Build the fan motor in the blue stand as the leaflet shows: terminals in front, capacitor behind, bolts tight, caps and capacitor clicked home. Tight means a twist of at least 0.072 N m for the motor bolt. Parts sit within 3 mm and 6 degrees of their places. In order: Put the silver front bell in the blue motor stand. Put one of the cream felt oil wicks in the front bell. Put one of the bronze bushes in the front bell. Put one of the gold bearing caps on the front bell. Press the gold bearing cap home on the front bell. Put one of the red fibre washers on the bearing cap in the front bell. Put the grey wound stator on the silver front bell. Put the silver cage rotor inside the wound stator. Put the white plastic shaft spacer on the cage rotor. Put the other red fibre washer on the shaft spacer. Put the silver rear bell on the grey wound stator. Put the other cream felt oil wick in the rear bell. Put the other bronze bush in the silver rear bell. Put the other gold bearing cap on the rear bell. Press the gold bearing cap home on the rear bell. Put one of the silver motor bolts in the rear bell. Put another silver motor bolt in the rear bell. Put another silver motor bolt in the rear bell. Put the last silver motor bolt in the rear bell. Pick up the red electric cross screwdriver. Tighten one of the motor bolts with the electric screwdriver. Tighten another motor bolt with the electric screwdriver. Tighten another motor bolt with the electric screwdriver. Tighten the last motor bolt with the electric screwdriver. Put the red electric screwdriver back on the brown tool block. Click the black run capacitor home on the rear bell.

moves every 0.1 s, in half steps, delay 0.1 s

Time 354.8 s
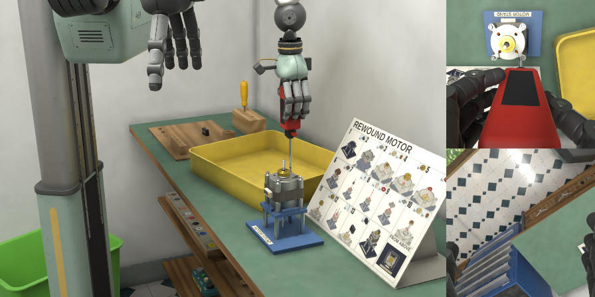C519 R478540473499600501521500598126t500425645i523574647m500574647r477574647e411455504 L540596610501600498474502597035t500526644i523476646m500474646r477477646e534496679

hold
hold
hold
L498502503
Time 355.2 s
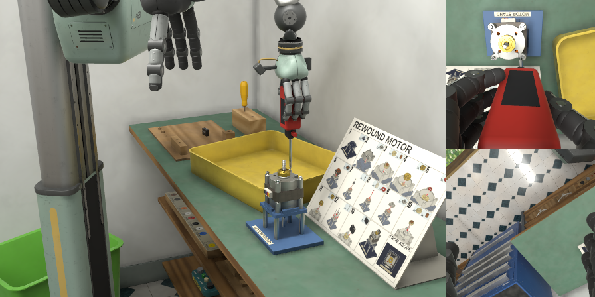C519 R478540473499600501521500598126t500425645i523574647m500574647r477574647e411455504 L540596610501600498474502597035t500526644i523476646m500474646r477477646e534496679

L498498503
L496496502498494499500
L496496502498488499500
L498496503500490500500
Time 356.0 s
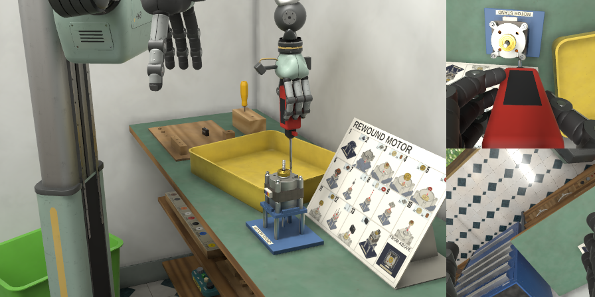C519 R478540473499600501521500598126t500425645i523574647m500574647r477574647e410455504 L540596610501600498468502595035t500527645i523476646m500474646r477477646e534496679

L496486502498508499500
L496484502500508500500
L496484502500508500500
L496490502500506500500
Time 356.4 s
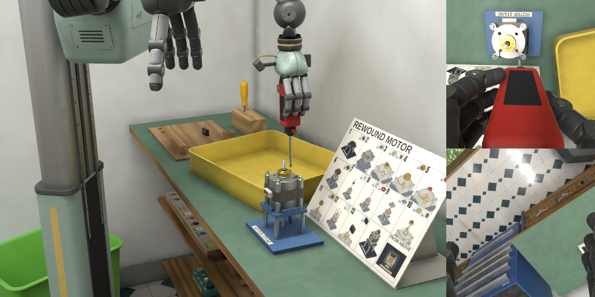C519 R479540473499600501521500598126t500425645i523574647m500574647r477574647e410455504 L539594610501600498473502596035t500527645i523476646m500474646r477477646e534495680

hold
hold
L496502502503500502500
L495506501505500503500
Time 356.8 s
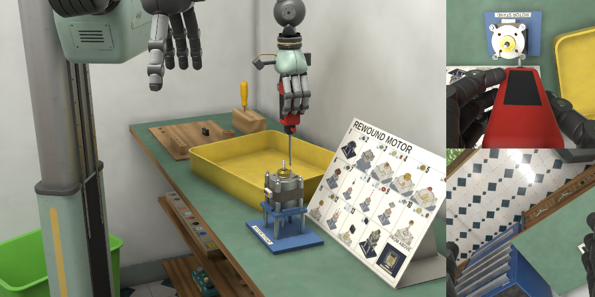C519 R479540473499600501521500598126t500425645i523574647m500574647r477574647e410455504 L539593610501600499475501597035t500527645i523476646m500474646r477477646e533494679

L496506500505500503500
L498504503
hold
hold
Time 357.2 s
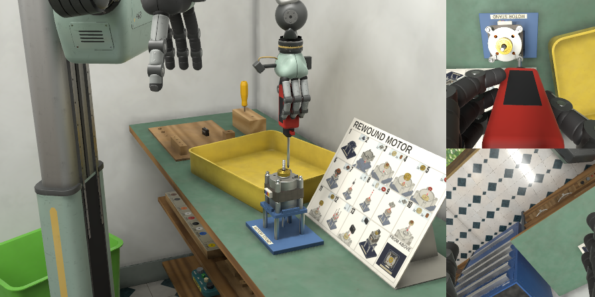C519 R479540473499600501521500598126t500425645i523574647m500574647r477574647e410455504 L539595610499600501475498597035t500527645i523476646m500474646r477477646e534495677

L498496503
hold
hold
L497500501
L497504501
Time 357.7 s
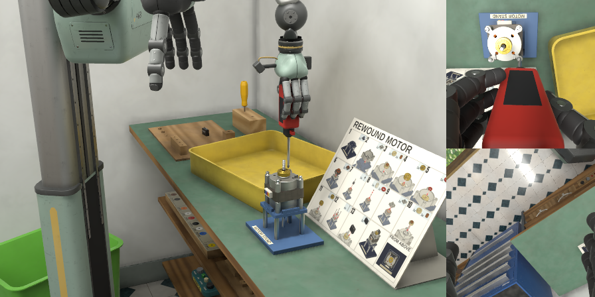C519 R479540473499600501521500598126t500425645i523574647m500574647r477574647e410455504 L539595610499600501475499597035t500527645i523476646m500474646r477477646e534495677

L498508503
L498508503
L497508505t500462482i500522492r500521492
hold
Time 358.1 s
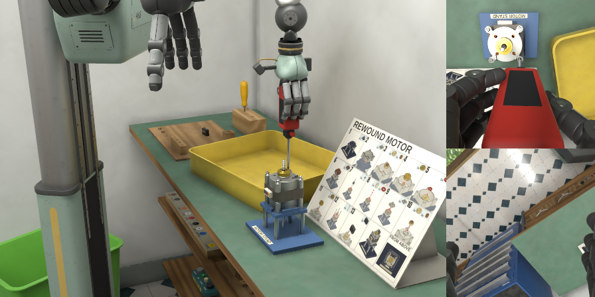C519 R478540473499600501521500598126t500425645i523574647m500574647r477574647e410455504 L539596609499600501475499597035t500527645i523477646m500474646r477477646e534496677

hold
hold
hold
hold
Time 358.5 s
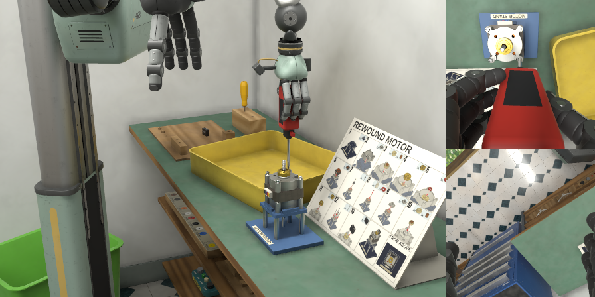C519 R478540473499600501521500598126t500425645i523574647m500574647r477574647e411455504 L539596609499600501475499597035t500527645i523477646m500474646r477477646e534496677

L497506505
hold
hold
L498506503
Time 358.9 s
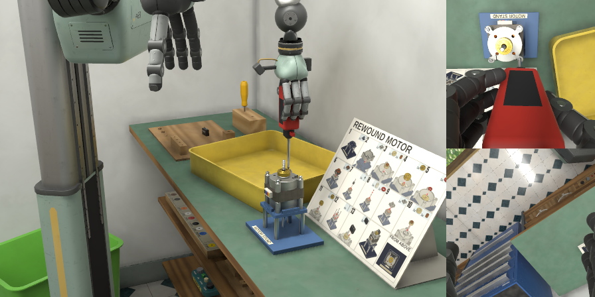C519 R478540473499600501521500598126t500425645i523574647m500574647r477574647e410455504 L539596610499600501475499597035t500527645i523477646m500474646r477477646e534496677

hold
hold
hold
hold
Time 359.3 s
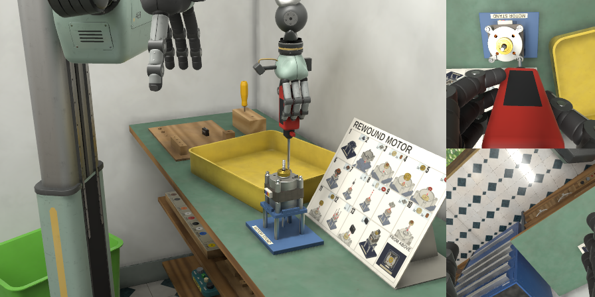C519 R478540473499600501521500598126t500425645i523574647m500574647r477574647e410455504 L539596609499600501475499597035t500527645i523477646m500474646r477477646e534496677

hold
hold
hold
hold
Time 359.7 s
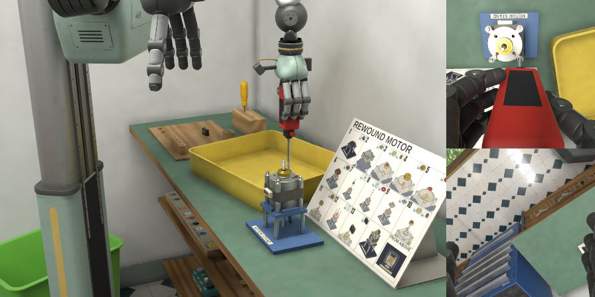C519 R478540473499600501521500598126t500425645i523574647m500574647r477574647e410455504 L539596609499600501475499597035t500527645i523477646m500474646r477477646e534496677

hold
hold
L497508505
hold
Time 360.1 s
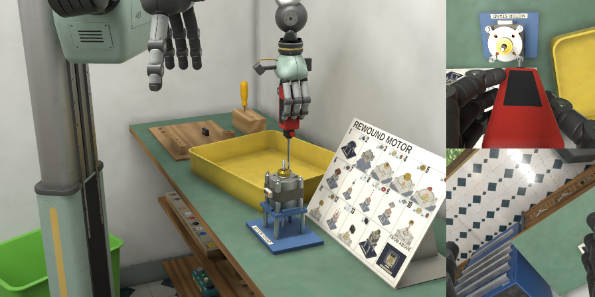C519 R478540473499600501521500598126t500425645i523574647m500574647r477574647e410455504 L539596609499600501475499597035t500527645i523477646m500474646r477477646e534496677

L497506505
hold
hold
hold
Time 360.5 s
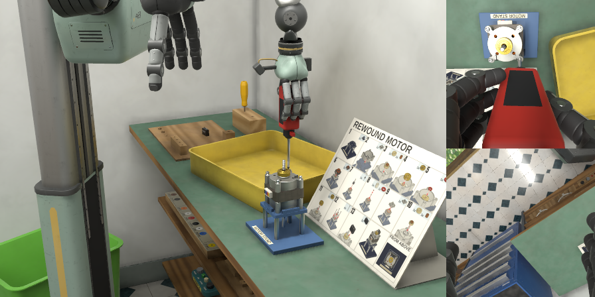C519 R478540473499600501521500598126t500425645i523574647m500574647r477574647e411455504 L539596610499600501475499597035t500527645i523477646m500474646r477477646e534496677

hold
hold
hold
hold
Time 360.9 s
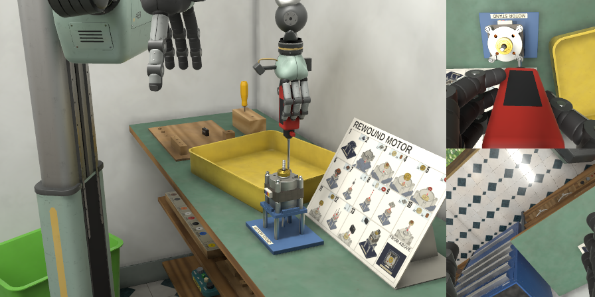C519 R478540473499600501521500598126t500425645i523574647m500574647r477574647e410455504 L539596610499600501475499597035t500527645i523477646m500474646r477477646e534496677

hold
hold
hold
hold
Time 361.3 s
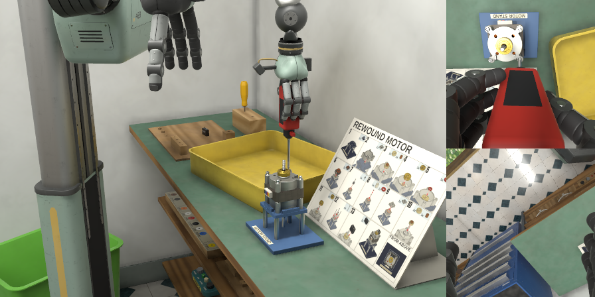C519 R478540473499600501521500598126t500425645i523574647m500574647r477574647e410455504 L539596610499600501475499597035t500527645i523477646m500474646r477477646e534496677

hold
hold
hold
L498508503
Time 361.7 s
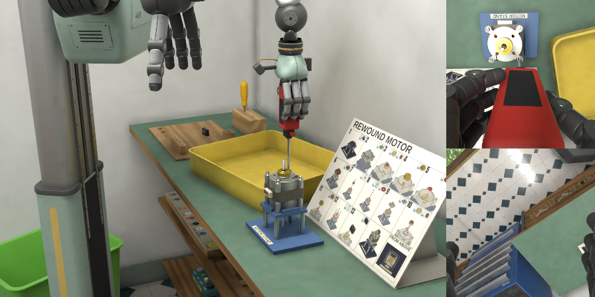C519 R478540473499600501521500598126t500425645i523574647m500574647r477574647e410455504 L539596610499600501475499597035t500527645i523477646m500474646r477477646e534496677

hold
L495506504
hold
hold
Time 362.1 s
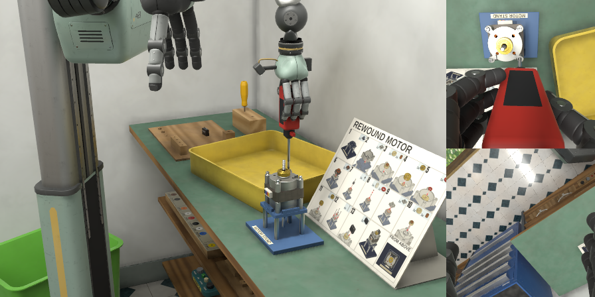C519 R478540473499600501521500598126t500425645i523574647m500574647r477574647e410455504 L539596609499600501475499597035t500527645i523477646m500474646r477477646e534496677

hold
hold
hold
hold
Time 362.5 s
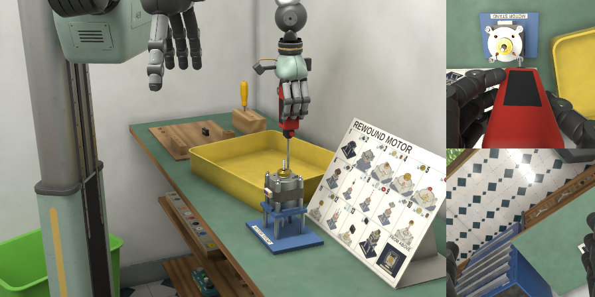C519 R478540473499600501521500598126t500425645i523574647m500574647r477574647e410455504 L539596609499600501475499597035t500527645i523477646m500474646r477477646e534496677

L498508503
hold
L497506505
hold
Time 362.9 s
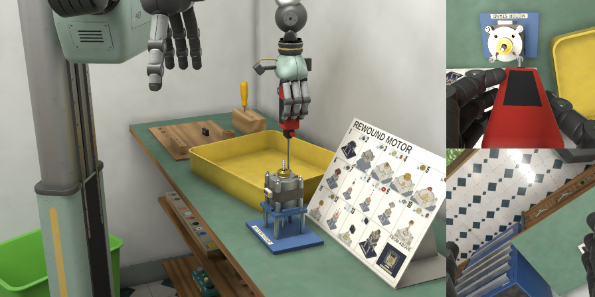C519 R478540473499600501521500598126t500425645i523574647m500574647r477574647e410455504 L539596609499600501475499597035t500527645i523477646m500474646r477477646e534496677

L498506503499502502500
Lm500524492r500520493
L497508505
hold
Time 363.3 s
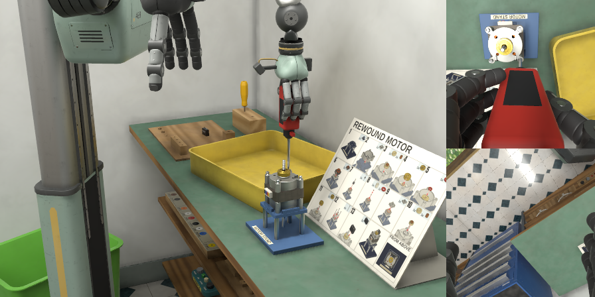C519 R478540473499600501521500598126t500425645i523574647m500574647r477574647e410455504 L539596609499600501476499597035t500527645i523477646m500474646r477477646e534496677

L497506505
L498506503500502500500
hold
hold
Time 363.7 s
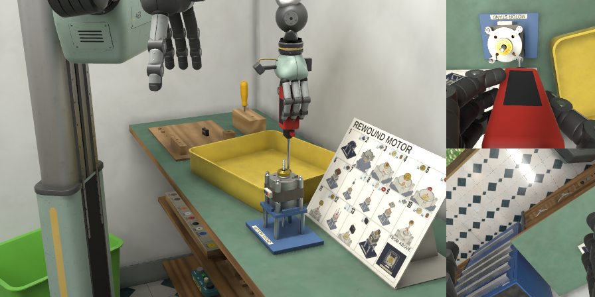C519 R478540473499600501521500598126t500425645i523574647m500574647r477574647e410455504 L539596609499600501477499597035t500527645i523476646m500474646r477477646e534496677

hold
L495508504
hold
L497506505500502500500
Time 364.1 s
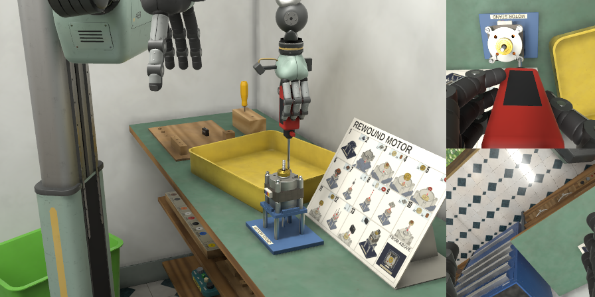C519 R478540473499600501521500598126t500425645i523574647m500574647r477574647e410455504 L539596609499600501477499597035t500527645i523476646m500474646r477477646e534496677

hold
hold
hold
hold
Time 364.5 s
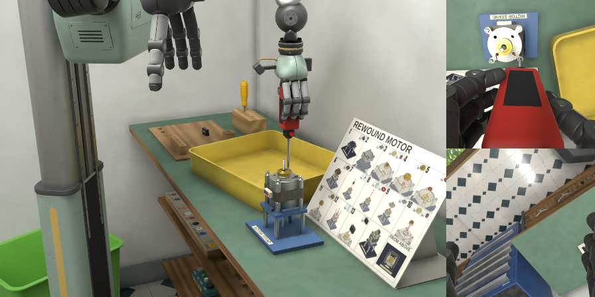C519 R478540473499600501521500598126t500425645i523574647m500574647r477574647e410455504 L539596610499600501477499597035t500527645i523476646m500474646r477477646e534496677

L496508502500502500500
L496506502
hold
hold
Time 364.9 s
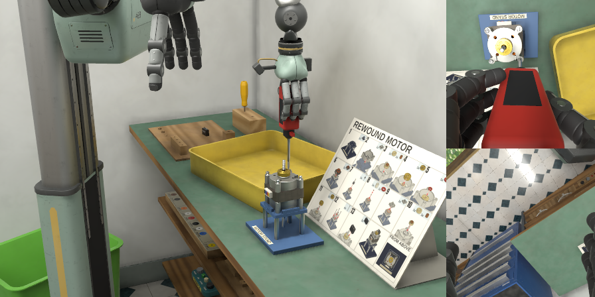C519 R478540473499600501521500598126t500425645i523574647m500574647r477574647e410455504 L539596609499600501478499598035t500527645i523476646m500474646r477477646e534496677

hold
L497508505
L497506505500502500500
hold
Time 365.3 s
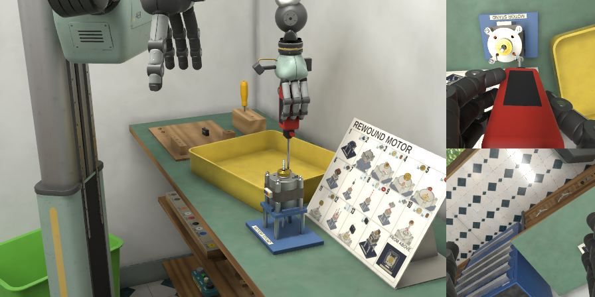C519 R478540473499600501521500598126t500425645i523574647m500574647r477574647e410455504 L539596609499600501478499598035t500527645i523476646m500474646r477477646e534496677

hold
L498508503
hold
L498506503
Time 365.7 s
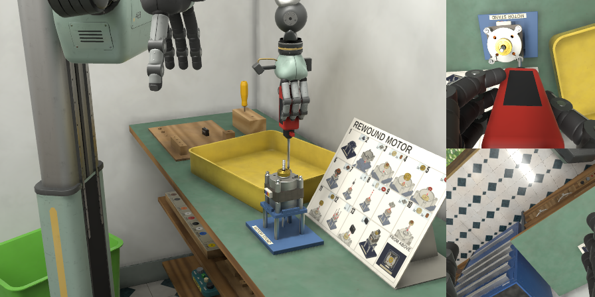C519 R478540473499600501521500598126t500425645i523574647m500574647r477574647e410455504 L539596609499600501479499598035t500527645i523476646m500474646r477477646e534496677

L497506505500502500500
hold
hold
hold
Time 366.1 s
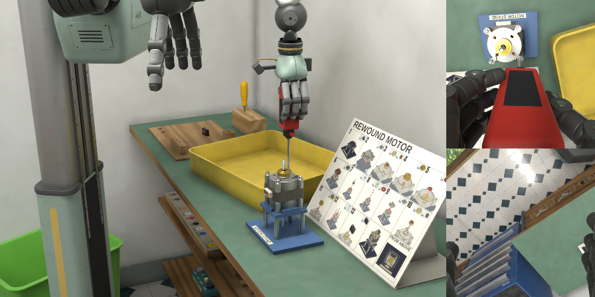C519 R478540473499600501521500598126t500425645i523574647m500574647r477574647e410455504 L539596610500600501480499598035t500527645i523476646m500474646r477477646e534496677

hold
L498506503500502500500
hold
Lt500461481
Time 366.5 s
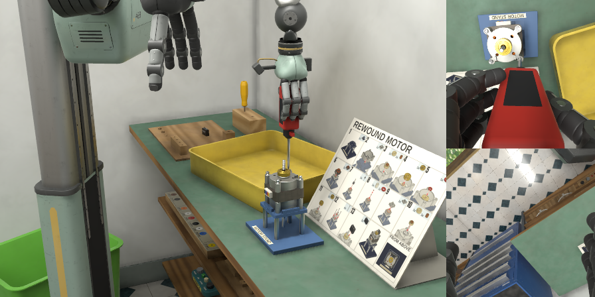C519 R478540473499600501521500598126t500425645i523574647m500574647r477574647e410455504 L539596610500600501480499598035t500527645i523476646m500474646r477477646e534496677

hold
hold
L496508502499502502500
hold
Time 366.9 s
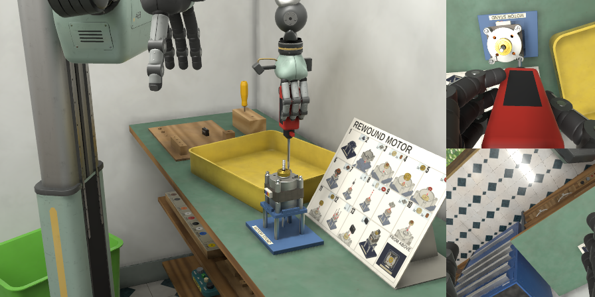C519 R478540473499600501521500598126t500425645i523574647m500574647r477574647e410455504 L539596609500600501481499598035t500527645i523476646m500474646r477477646e534496677

L497506505
hold
hold
L498506503500502500500
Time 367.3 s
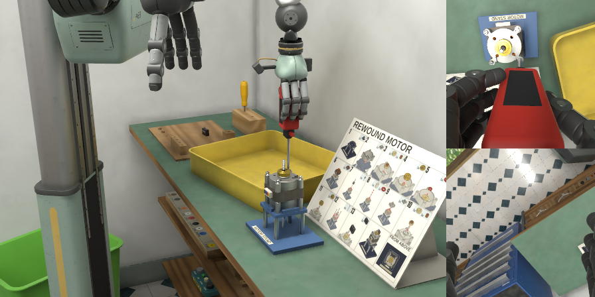C519 R478540473499600501521500598126t500425645i523574647m500574647r477574647e411455504 L539596610499600501482499598035t500527645i523476646m500474646r477477646e534496677

hold
L496506502500500500500
hold
hold
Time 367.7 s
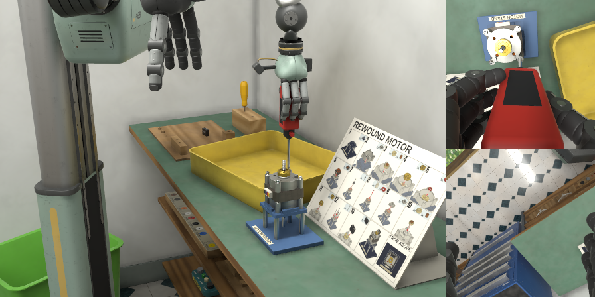C519 R478540473499600501521500598126t500425645i523574647m500574647r477574647e410455504 L539596609499600501482499598035t500527645i523476646m500474646r477477646e534496677

hold
hold
hold
hold
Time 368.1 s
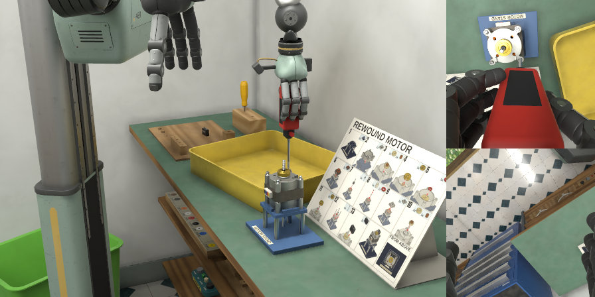C519 R478540473499600501521500598126t500425645i523574647m500574647r477574647e410455504 L539596609499600501482499598035t500527645i523476646m500474646r477477646e534496677

L497508505
L497508505500502500500
L498506503
L498506503
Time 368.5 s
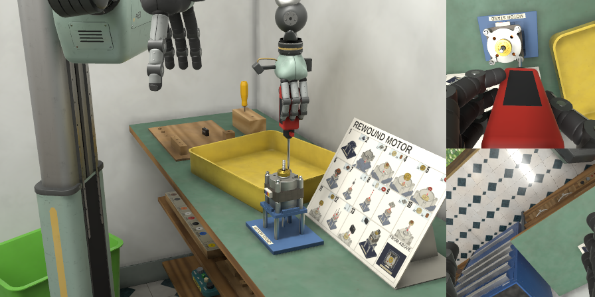C519 R478540473499600501521500598126t500425645i523574647m500574647r477574647e410455504 L539596610499600501483499599035t500527645i523476646m500474646r477477646e534496677

hold
hold
hold
L497506505500502500500
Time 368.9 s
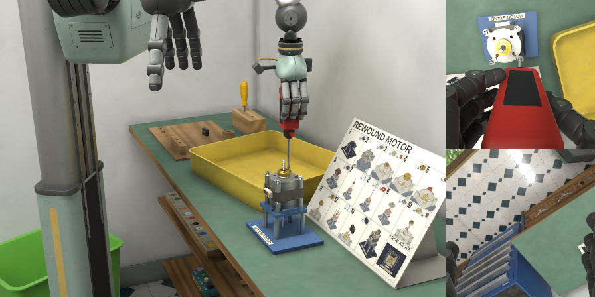C519 R478540473499600501521500598126t500425645i523574647m500574647r477574647e410455504 L539596609499600501483499599035t500527645i523476646m500474646r477477646e534496677

hold
hold
hold
hold
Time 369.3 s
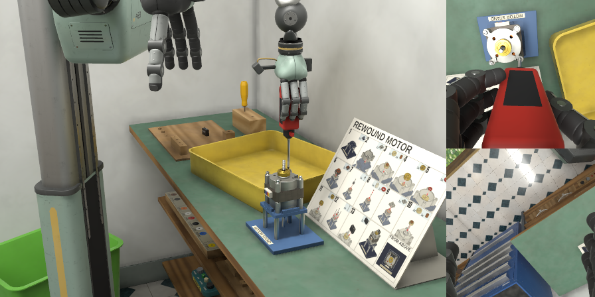C519 R478540473499600501521500598126t500425645i523574647m500574647r477574647e410455504 L539596610499600501484499599035t500527645i523476646m500474646r477477646e534496677

L496508502500502500500
hold
hold
hold
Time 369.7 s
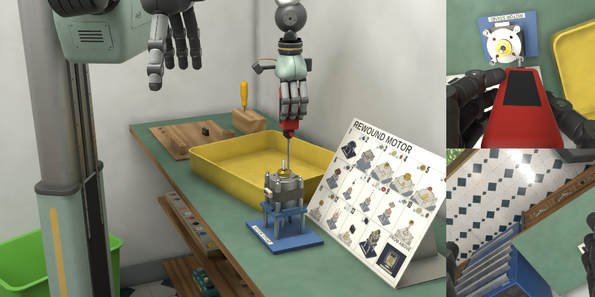C519 R478540473499600501521500598126t500425645i523574647m500574647r477574647e410455504 L539596609500600501485499599035t500527645i523476646m500474646r477477646e534496677

L498502503
L498496503
L498496503499492502500
L498496503500486500500
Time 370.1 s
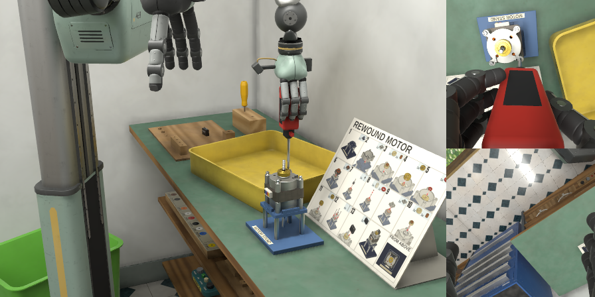C519 R479540473499600501521500598126t500425645i523574647m500574647r477574647e411455504 L539596610499600501485499599035t500527645i523476646m500474646r477477646e534496677

L497496505500490500500
hold
hold
hold
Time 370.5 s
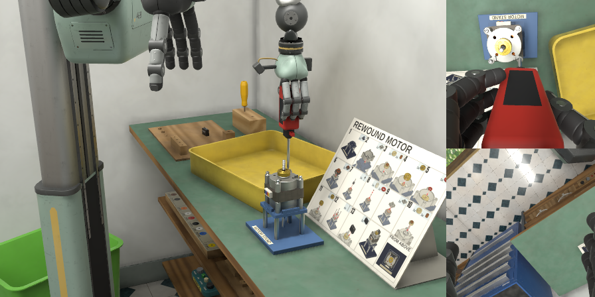C519 R478540473499600501521500598126t500425645i523574647m500574647r477574647e410455504 L539596610499600501478499598035t500527645i523476646m500474646r477477646e534496677

L499492502500504500500
L498488503500506500500
L498484503498508499500
L498484503498510499500
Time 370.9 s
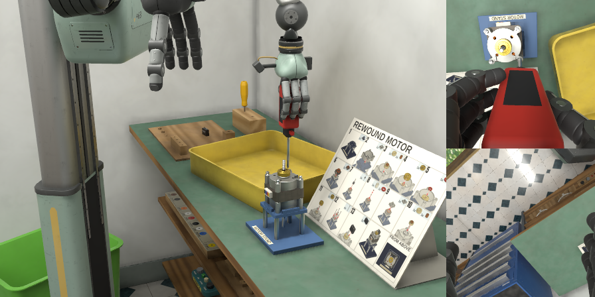C519 R479540473499600501521500598126t500425645i523574647m500574647r477574647e410455504 L539595610499600501480499598035t500527645i523476646m500474646r477477646e534495677

hold
hold
hold
hold
hold
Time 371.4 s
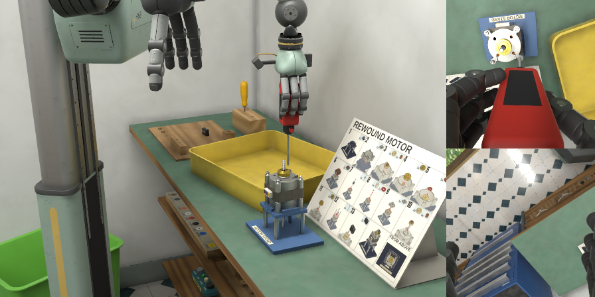C519 R479540473499600501521500598126t500425645i523574647m500574647r477574647e410455504 L539593610499600500485499599035t500527645i523476646m500474646r477477646e533494678

L498502503
L500506504
L500506504
L499502502
hold
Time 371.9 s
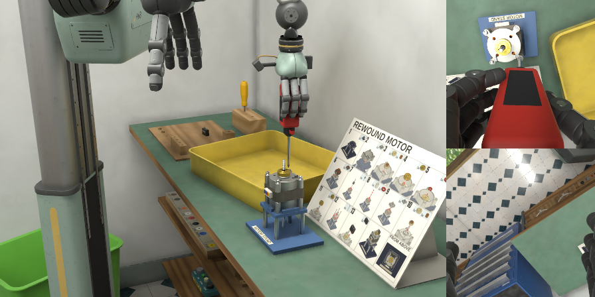C519 R479540473499600501521500598126t500425645i523574647m500574647r477574647e410455504 L539595610499600500485499599035t500527645i523476646m500474646r477477646e534496678

L498498503
hold
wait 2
L498500503
L498504503
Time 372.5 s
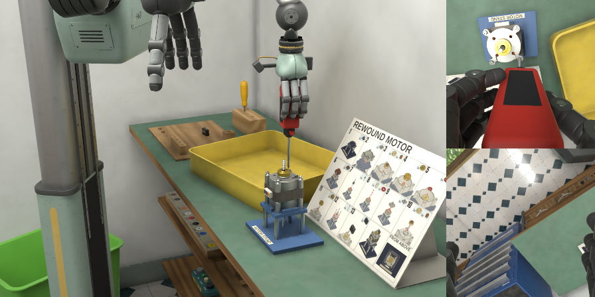C519 R479540473499600501521500598126t500425645i523574647m500574647r477574647e410455504 L539595610499600500485499599035t500527645i523476646m500474646r477477646e534496678

L499506502
L497506501
L496510502
hold
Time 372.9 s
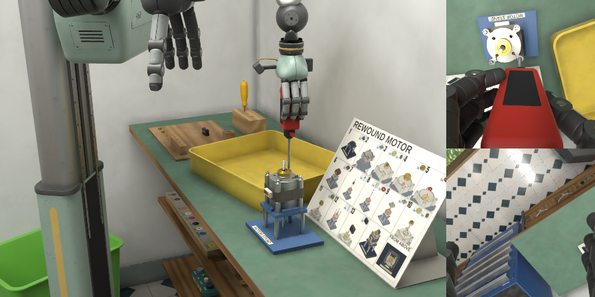C519 R478540473499600501521500598126t500425645i523574647m500574647r477574647e410455504 L539596610499600500485499599035t500527645i523476646m500474646r477477646e534496678

L498508503
hold
hold
hold
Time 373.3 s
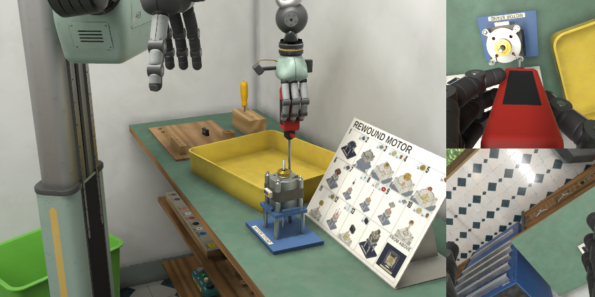C519 R478540473499600501521500598126t500425645i523574647m500574647r477574647e410455504 L539597610499600500485499599035t500527645i523476646m500474646r477477646e534497677

hold
L495506504
hold
hold
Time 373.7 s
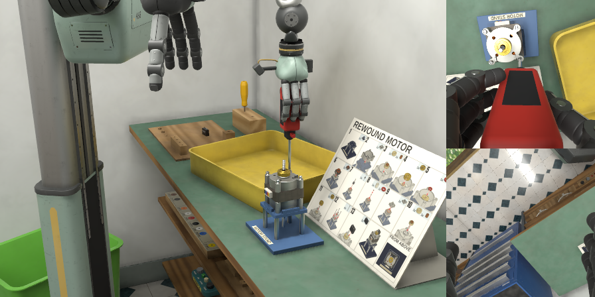C519 R478540473499600501521500598126t500425645i523574647m500574647r477574647e410455504 L539597610499600500484500599035t500527645i523476646m500474646r477477646e534497678

hold
L495506504
hold
hold
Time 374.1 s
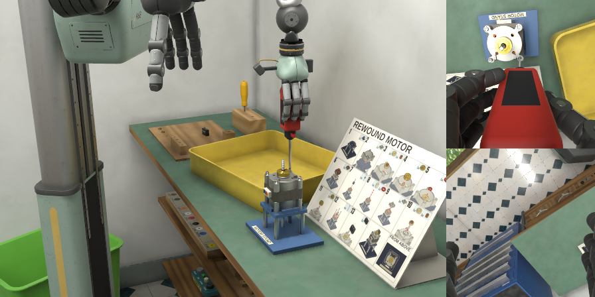C519 R479540473499600501521500598126t500425645i523574647m500574647r477574647e410455504 L540597610499600500483500598035t500527645i523476646m500474646r477477646e534497678

hold
hold
hold
L495508504
hold
L495506504
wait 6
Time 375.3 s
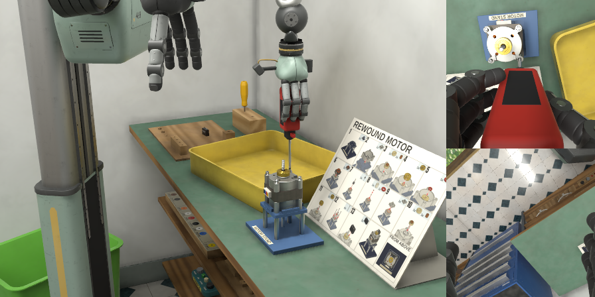C519 R478540473499600501521500598126t500425645i523574647m500574647r477574647e410455504 L539597610499600500483500599035t500527645i523476646m500474646r477477646e534497678

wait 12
Lt500461480m500524492r500519494
hold
hold
hold
hold
hold
L498508503
hold
hold
L495502504
L495496504502502501500
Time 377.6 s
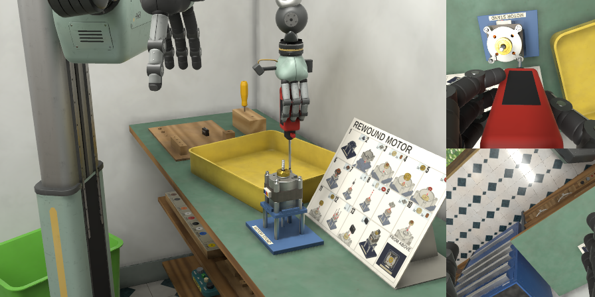C519 R478540473499600501521500598126t500425645i523574647m500574647r477574647e410455504 L539597610500600500484500599035t500527645i523476646m500474646r477477646e534497678

L496496502502496501500e499496490
L496496502500488500500e498492492
hold
hold
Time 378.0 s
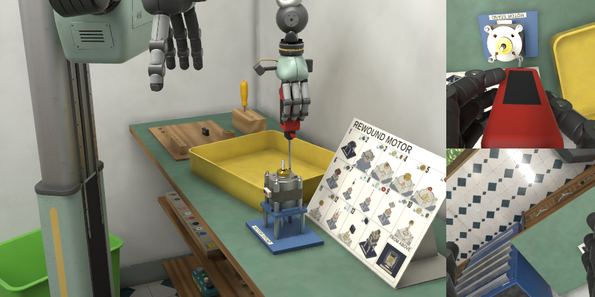C519 R479540473499600501521500598126t500425645i523574647m500574647r477574647e410455504 L539597610499600501478499598035t500527645i523476646m500474646r477477646e534496677

hold
hold
L498474503
L500454500502498501500
